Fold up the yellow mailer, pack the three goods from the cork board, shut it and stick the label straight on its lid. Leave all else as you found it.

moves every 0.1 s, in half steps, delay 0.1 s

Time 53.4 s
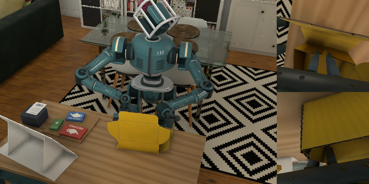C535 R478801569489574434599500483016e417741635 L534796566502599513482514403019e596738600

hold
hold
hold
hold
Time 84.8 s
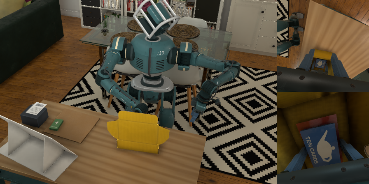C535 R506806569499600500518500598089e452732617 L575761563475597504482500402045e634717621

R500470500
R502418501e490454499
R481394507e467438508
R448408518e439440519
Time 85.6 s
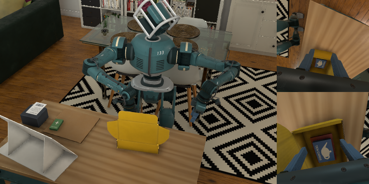C535 R483784577499600499518501598089e427718627 L575761563475597504482500402045e634717621

R374498534e410492565
R376500534e415500572
R376500534e424506574
R376498534e433506575
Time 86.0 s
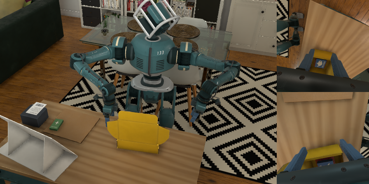C535 R456783585500600499518501598089e408718642 L575761563474597504482500402045e634716621

R383498529502514501497e445502574
R397502522500536500500e459506560
R406504517500552500500e467506554
R412506514500560500500e475506544
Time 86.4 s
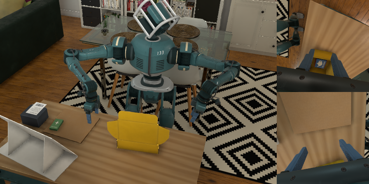C535 R433783590500600500540500592086e398719657 L575761563474597504482500402045e634716621

R412506514502564501497e480506538
R413506515502564501500e482506540
R415506514500562500500e484504537
R415506514500564500500
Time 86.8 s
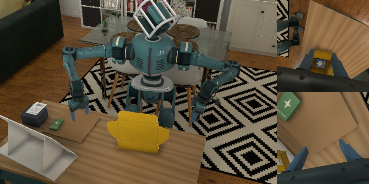C535 R413785593500600500578500562083e394720665 L575762563475597504482500402045e634717621

R415504514500564500495
R415506514499562502500
R415506514499562502500
R415506514500564500500
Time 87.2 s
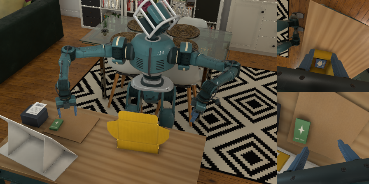C535 R395786596500600500598500518078e392722671 L575761563475597504482500402045e634717621

R420504513500560500496
R429504513500552500500
R448504508500538500500
R476502503499518502500
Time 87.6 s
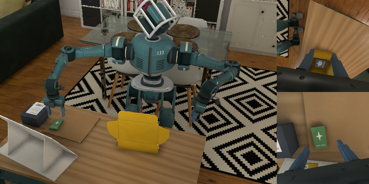C535 R379787599500600500598500479074e392723672 L575761563475597504482500402045e634717621

hold
hold
hold
R498538499e502502491
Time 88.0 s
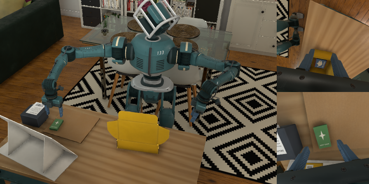C535 R379787599500600499597500477074e392723673 L575761563475597504482500402045e634717621

R498576496
R498584496
R498570499
R500548500500498500500
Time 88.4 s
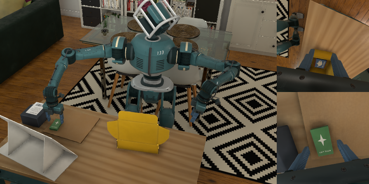C535 R378803598500600500597500477074e392727669 L575761563475597504482500402045e634717621

R500532500
R500516500
hold
hold
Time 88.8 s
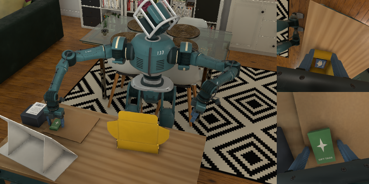C535 R378807598500600500598500478074e393729668 L575761563475597504482500402045e634717621

R500498500500500500460
R500500500500500500460
R500500500500500500460
R500500500500500500460
R500500500500500500460
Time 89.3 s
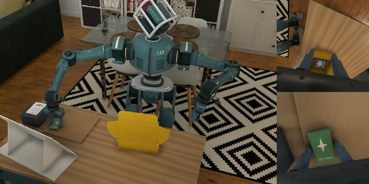C535 R378807598500600500598500478051e393729668 L575761563475597504482500402045e634717621

R500500500500500500490
R500500500500500500490
R500500500500500500490
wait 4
R500468500
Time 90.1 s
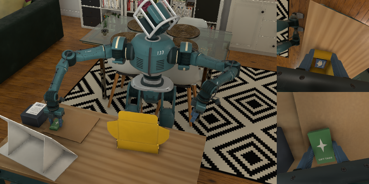C535 R378807598500600500598500478048e393729668 L575761563475597504482500402045e634717621

R503434500
R515408497e497468513
R534400495e498464511
R570422489
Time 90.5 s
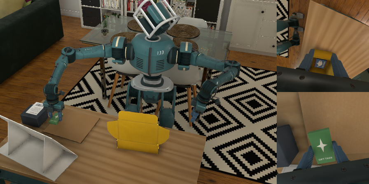C535 R382789598500600499598500478048e392723672 L575762563475597504482500402045e634717621

R604460483501498498500
R623482479
R628494480500498500500
R628500480500498500500e515490461
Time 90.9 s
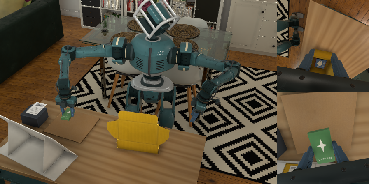C535 R407783594499600500598501479048e393721667 L575761563475597504482500402045e634717621

R628498480e522484450
R628498480500498497500e527486444
R625498480500496497500e532488441
R622500478
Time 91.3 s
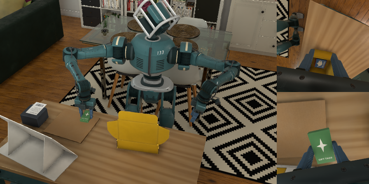C535 R435783589499600500598501481048e399718655 L575762563475597504482500402045e634717621

R616500475
R616502473
R611502471e563492430
R610502470
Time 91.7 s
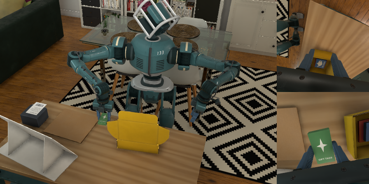C535 R460783584500600500598501481048e411716640 L575761563475597504482500402045e634717621

R610502470
R610504470
R611502469
R608502466e590502450
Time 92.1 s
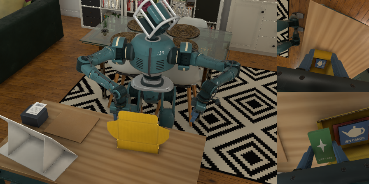C535 R484784577499600500598501481048e428718626 L575761563475597504482500402045e634717621

R604506465e597504454
R594526467e592520463
R579550473e582532472
R543566484
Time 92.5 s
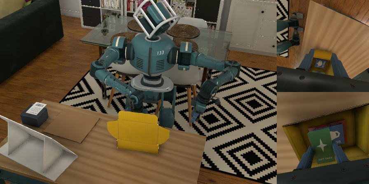C535 R504790570499600500598501481048e449721618 L575762563475597504482500402045e634717621

R512570495
R497556497
R497536500
R500516500
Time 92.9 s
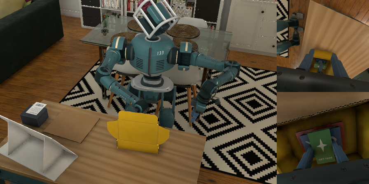C535 R506801569500600500598500481048e451728617 L575761563475597504482500402045e634717621

hold
hold
R497500500500500500514
hold
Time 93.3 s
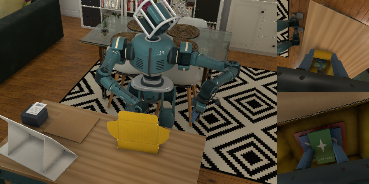C535 R506802569500600500598500481053e451728617 L575761563475597504482500402045e634717621

R500500500
hold
R502476501
R502432504
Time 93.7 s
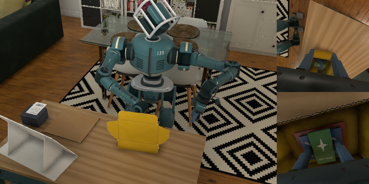C535 R506800569500600500598500481062e451727617 L575762563475597504482500402045e634717621

R491404511495490496500e464442511
R472406521487470491497
R448422527480456486500 L486484498
R428438525476448482497 L466454494
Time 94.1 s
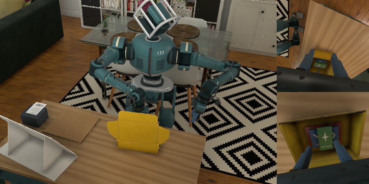C535 R500781573507599491600493501059e436717622 L574760563474597504482500402045e634716620

R415450519474446481494 L447430491e462462473
R406460517473444482500 L435420489
R406466517475444484497 L428424486
R405468516475444484500e409518594 L418432479
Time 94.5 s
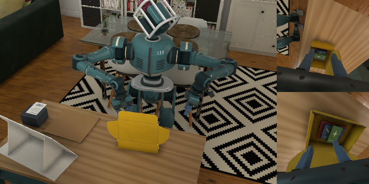C535 R481771578527594478589485544050e410718640 L560744560475597504482500402045e623708613

R406466514476444482497 L410448473
R404466510475444484500 L403466469
R415468488473444482496 L398480465500500500500e399476464
R437474454473444482500 L399490464e395484468
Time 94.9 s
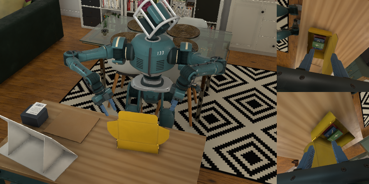C535 R461763579549584477560486578043e398724657 L539736554475597505482500402045e603702605

R463480426475444484497 L403496462e392490476
R489488412476448485500 L411500463e392496484
R506494419479456487500 L430500471
R510496448484470491500 L464500487
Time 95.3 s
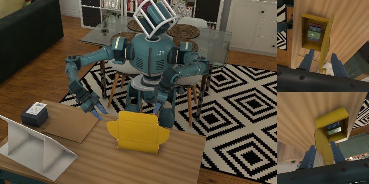C535 R457760562567573485525496597040e407728643 L520735547475597505482500402045e580701601

R508500475491484495500
R505498491
R503500497499500502500
hold
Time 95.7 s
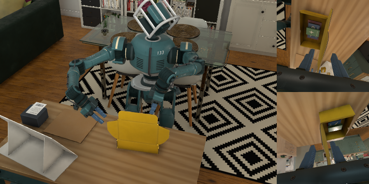C535 R458760558570571487518500598040e410729639 L519735547475597505482500402045e579701601

hold
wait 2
L501500498
hold
hold
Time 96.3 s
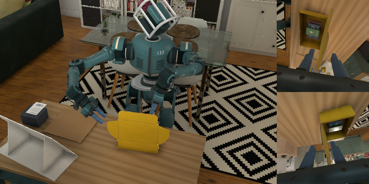C535 R458760558569571487518500598040e410729640 L519735547475597504482500402045e579701601

R524522497 L494530498500500500497
R544542495500498500490 L488560495500500500487
R542542494 L488562495
R529530493500500500482 L489548501500498500488
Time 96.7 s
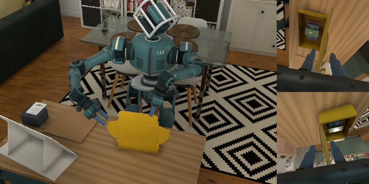C535 R463765558569571488518500598035e412732638 L518743546475597505482500402032e580706600

R525526495 L489538504
R524524497 L490536502500500500500
R515516497 L494524500e500506497
Le500496500
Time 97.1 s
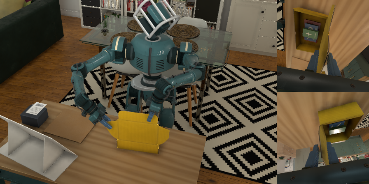C535 R469771556569571488518500598022e414734637 L515751547475597504482500402022e581709599

hold
hold
hold
R500500500500500500478 L500500500500500500478
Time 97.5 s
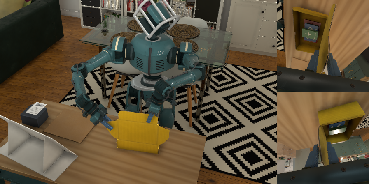C535 R469771556569571488518500598022e414734637 L515752547475597504482500402022e581709599

L500500500
hold
hold
hold
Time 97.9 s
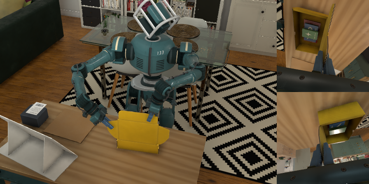C535 R469771556569571487518500598003e414734637 L515752547475597505482500402003e581709599

hold
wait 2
L502502501482500503500
L502504504461498506500
L503508508445498509500
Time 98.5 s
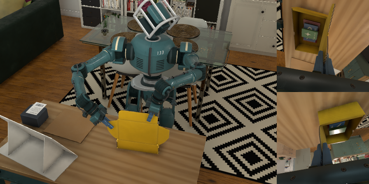C535 R469771556569571488518500598002e414734637 L515752547473596495482490402002e589708600

L503510508440498509500
L505512507438498508500e574488524
L506514505438498508500e556482524
L506516505440498509500e540492518
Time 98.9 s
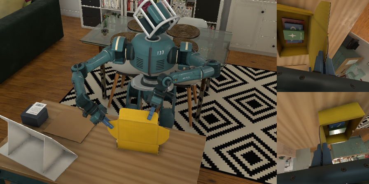C535 R469771557569571487518501598002e413734637 L515752549465582454485447417003e606705605

L506518502441498507500
L506518500444498507500
L506520500444498507500
L505520497443496509500
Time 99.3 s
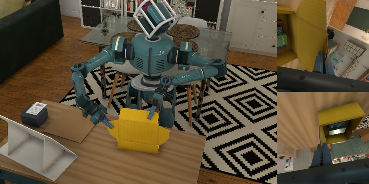C535 R469771556569571487518501598002e413734637 L516753551459549423490414450002e612712605

L505520494443496509500
L506520492443496509500
Re500498500 L508518491443496509500e485572493
L506518492448496508500e480558493
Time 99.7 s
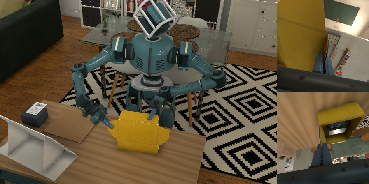C535 R469771556569571487518500598002e414734637 L515755552456505410499400495002e611729604

L506512492471494504500e485534495
L505508494498494499500e497516500
L506504492531494495500e518498507
L505500494556496490500e522472508
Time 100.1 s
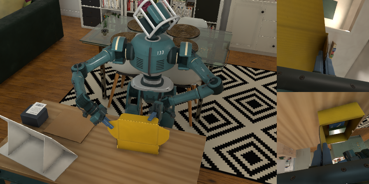C535 R469771556569571487518500598002e414734637 L515756552456491411502400510002e611733604

L505498494563496488500
L504500493562496490500
L504500493562496490500
L504502495553496490500
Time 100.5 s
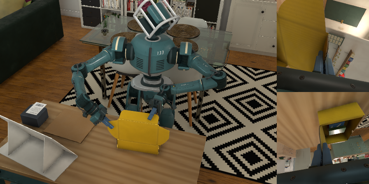C535 R469771557570571487518500598002e414734637 L515754551457535417493407465002e613719605

R498500499 L503504497529496496500
L504508498508496499524
L504510498503498500500
hold
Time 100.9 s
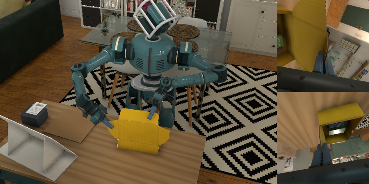C535 R469771557569571487518500598002e414734637 L516753551459550424490415449008e612716605

hold
L498500499
hold
L503492505506500500500
